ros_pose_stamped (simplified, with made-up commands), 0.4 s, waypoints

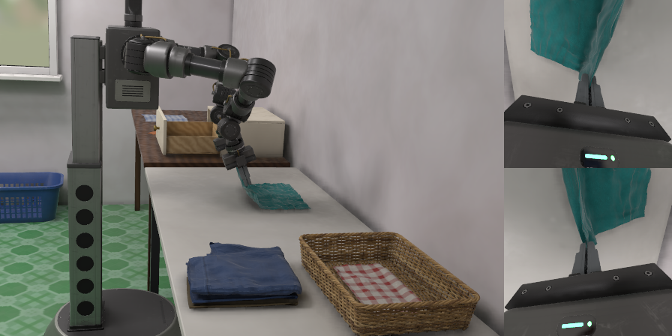R 453 -209 107, 37 -1 -93, 93 -1 37, 2. L 470 76 105, 36 -10 -93, -93 -4 -36, 2. Base. Camera -23 -2166 666, 24 94 -24, 97 -23 6
right_pose: {position: {x: 0.4527, y: -0.2086, z: 0.1068}, orientation: {x: 0.698, y: 0.690, z: 0.133, w: 0.135}}
right_gripper: {position: 0.0020}
left_pose: {position: {x: 0.4696, y: 0.0759, z: 0.1053}, orientation: {x: -0.700, y: 0.688, z: -0.168, w: 0.094}}
left_gripper: {position: 0.0020}
base: {forward: 0.0000, left: 0.0000, turn_left: 0.000}

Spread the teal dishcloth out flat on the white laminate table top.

right_pose: {position: {x: 0.4159, y: -0.2089, z: 0.0773}, orientation: {x: 0.697, y: 0.689, z: 0.137, w: 0.140}}
right_gripper: {position: 0.0026}
left_pose: {position: {x: 0.4334, y: 0.0757, z: 0.0771}, orientation: {x: -0.700, y: 0.688, z: -0.168, w: 0.095}}
left_gripper: {position: 0.0030}
